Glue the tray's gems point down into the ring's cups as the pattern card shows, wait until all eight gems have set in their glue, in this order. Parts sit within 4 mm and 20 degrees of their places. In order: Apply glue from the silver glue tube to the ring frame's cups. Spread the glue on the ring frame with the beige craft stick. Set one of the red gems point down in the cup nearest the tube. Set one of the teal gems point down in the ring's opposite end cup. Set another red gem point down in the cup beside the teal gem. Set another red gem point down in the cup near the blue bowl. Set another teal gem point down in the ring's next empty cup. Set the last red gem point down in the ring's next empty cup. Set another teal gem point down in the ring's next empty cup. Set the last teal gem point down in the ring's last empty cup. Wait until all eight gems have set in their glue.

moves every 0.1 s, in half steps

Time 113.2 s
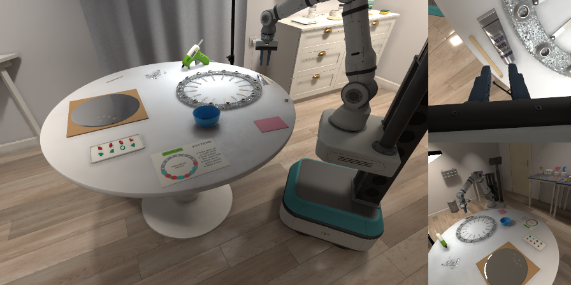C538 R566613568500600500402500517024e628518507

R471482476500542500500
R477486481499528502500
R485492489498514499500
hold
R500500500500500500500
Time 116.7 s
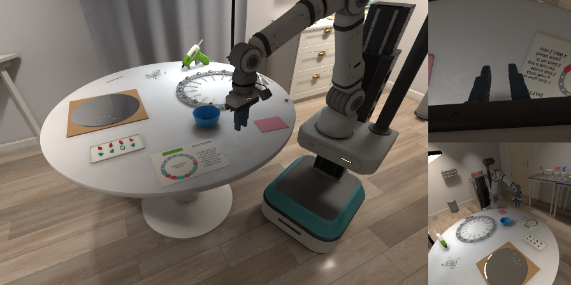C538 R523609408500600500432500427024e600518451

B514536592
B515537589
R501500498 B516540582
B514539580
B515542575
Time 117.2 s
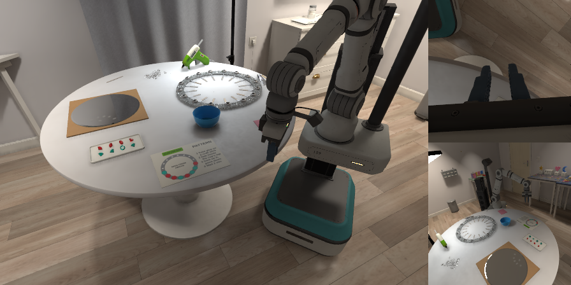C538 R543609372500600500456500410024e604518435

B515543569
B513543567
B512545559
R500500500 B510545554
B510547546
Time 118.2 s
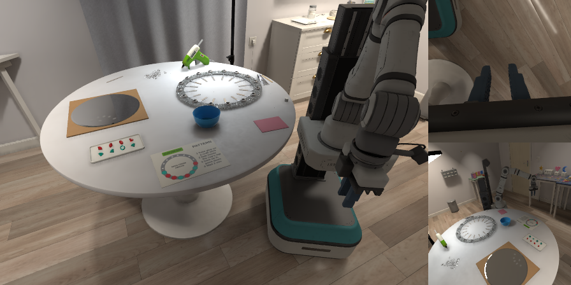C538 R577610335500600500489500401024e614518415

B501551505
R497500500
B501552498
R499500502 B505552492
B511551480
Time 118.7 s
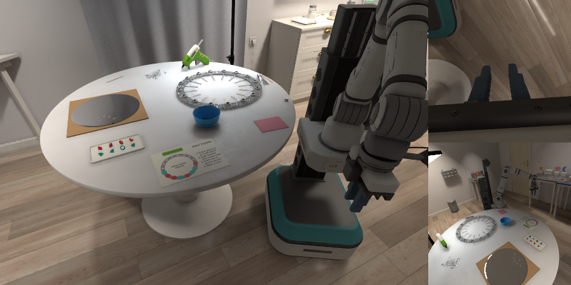C538 R579609333500600500490500400024e615518412

B517551465
R497500500 B522550452
B527549437
R497500500 B532547424
B538545413
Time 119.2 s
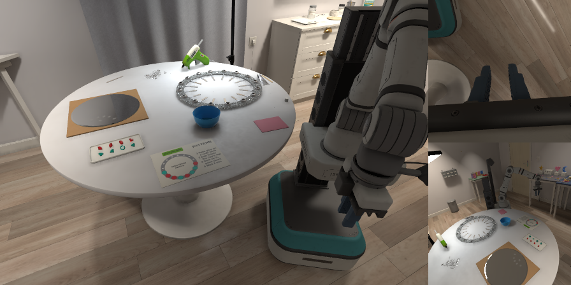C538 R569610323500600500484500401024e611518401

R497500500 B542543404
R497500500500502500500 B546540397
R499500502 B549537390
B552534385
B554531380
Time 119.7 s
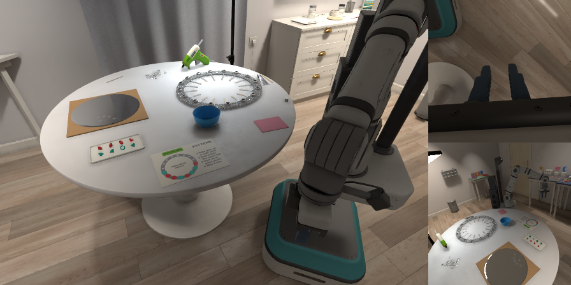C538 R541610314500600500465500406024e599518384

R497500500 B557527377
B559524374
B560520372
B560516370
B560512372
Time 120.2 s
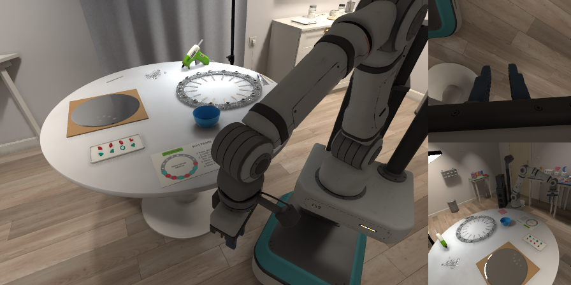C538 R506609312500600500444500417024e579518366

B560508374
B558505378
B557501383
B554499384
B551496392
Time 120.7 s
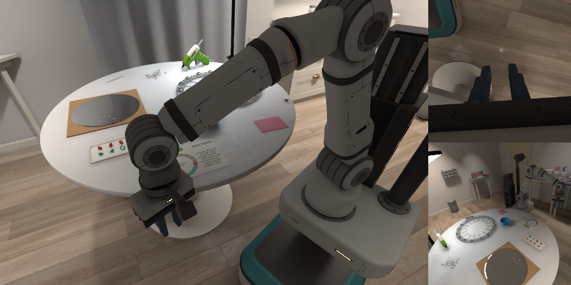C538 R473609320500600500425500434024e556518354

B547493404
B542492418
B537489437
B530488454
R501498498 B524487472
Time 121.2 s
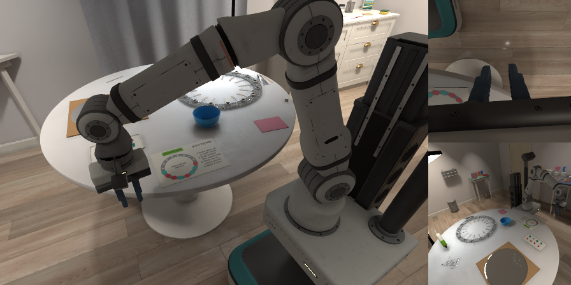C538 R449610338500600500412500453024e537518352

R501500498500498500500 B518485488
R501500496 B511484499
B504484506
hold
hold
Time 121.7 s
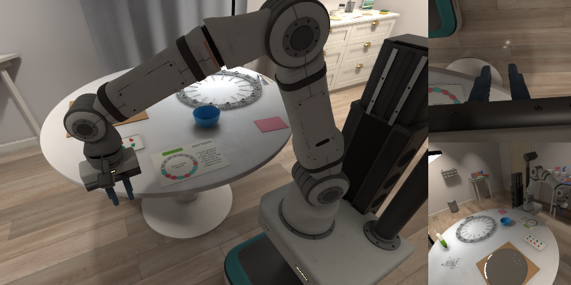C538 R445610338500600500411500454024e531518350

hold
hold
hold
R494500515500502500500 B500500500
R485500531500506500500
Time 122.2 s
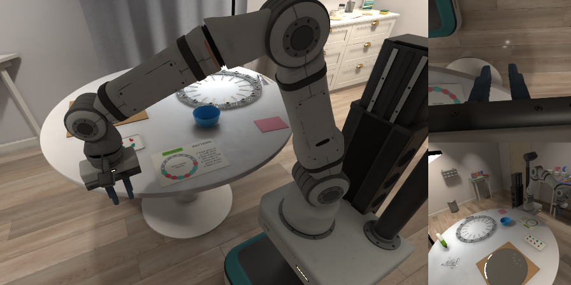C538 R444610339500600500411500454024e531518350

R475502551500522500500
R469502562500538500500
R466502574500556500500
R463504577500568500500
R464504576500576500500
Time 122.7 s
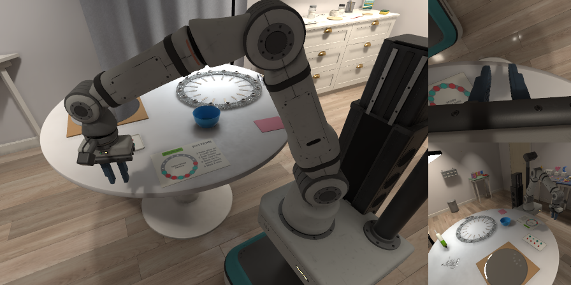C538 R437610354500600500401500489024e525521355

R467502572500578500500
R468502568502580501500
R469502566502582501500
R470504565500584500500
R470504565500584500500
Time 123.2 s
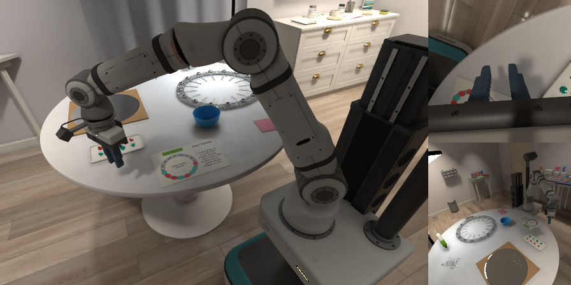C538 R428611373500600500422500562024e517525362

R471502563500584500500
R471502560502584501500
R469502562500584503500
R469502562502584501500
R470502565500584500500
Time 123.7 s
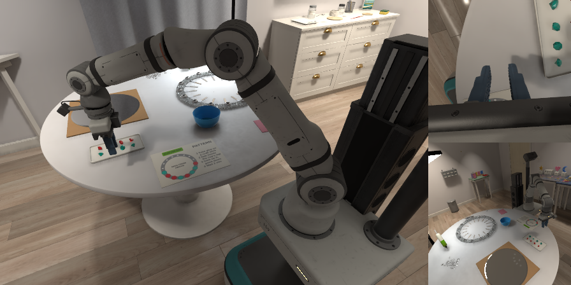C538 R421612387500600500476500597024e510531368

R470504565500582500500
R469502566499582502500
R468502568499580502500
R466504574500578500500
R463506577500576500500
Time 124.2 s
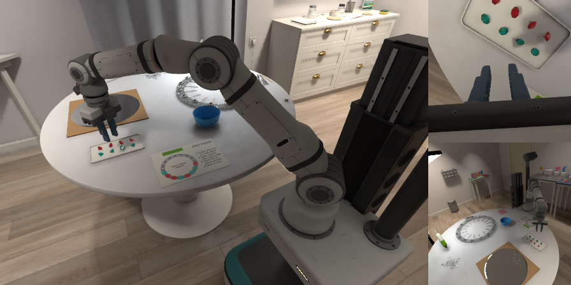C538 R412613407500600500551500586024e501540377

R463506577502566501500
R467508572502554501500
R473514557500536500500
R480518540500518500500
R490512520
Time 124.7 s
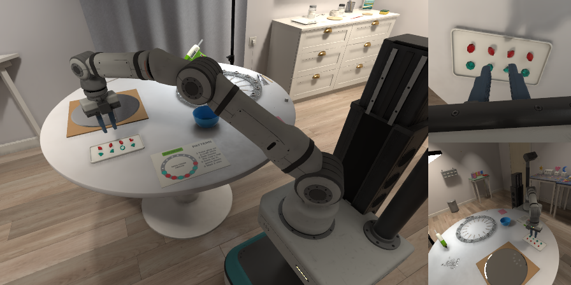C538 R405616421500600500577500563024e492554386

R497504508
hold
hold
hold
R504510501
R509520504500496503500
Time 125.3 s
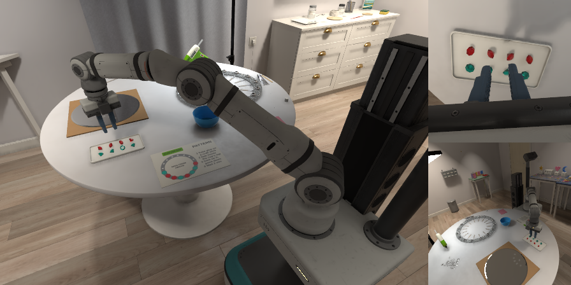C538 R405616422500600500577500564024e491555387

R511524505502480511500
R509518504503460520500
R508514503505442526500
R505514504509430532500
R506514502514426535500
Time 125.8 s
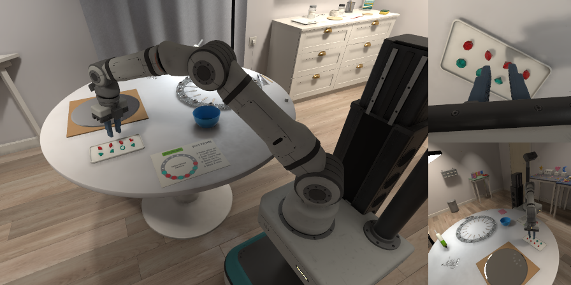C538 R407622423482598500548508587024e501543386

R506516502520430534500
R508516503520440530500
R506516502518452523500
R506520505511470515500
R506522505
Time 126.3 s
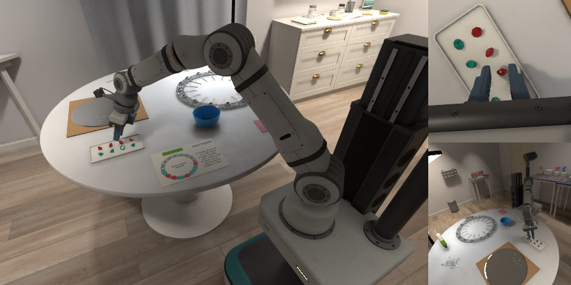C538 R409626423461592501503501600024e509535385

R505516504
hold
hold
hold
R500502500
R500508500
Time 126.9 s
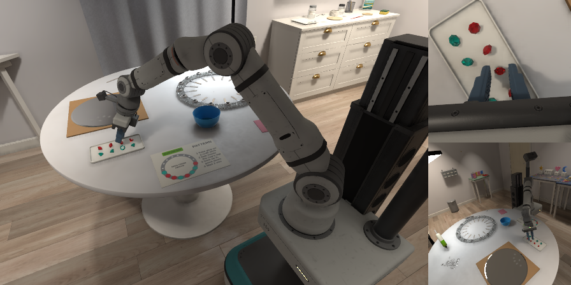C538 R410628424459591500501500600024e509536386

R500512500
R500512500
R502510501
R502510501
R500508500
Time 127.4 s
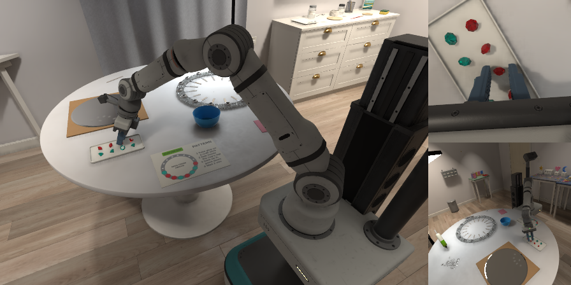C538 R410631424459591500501500600024e509536386

R500506500
R500506500
R500506500
R500506500
R500506500
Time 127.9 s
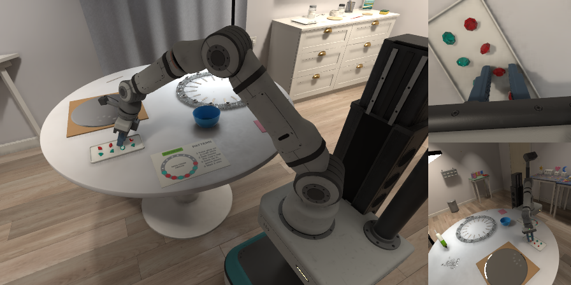C538 R410633424459591500501500600024e508537386

R500506500
R500500500
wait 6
R502500501500500500490
hold
hold
hold
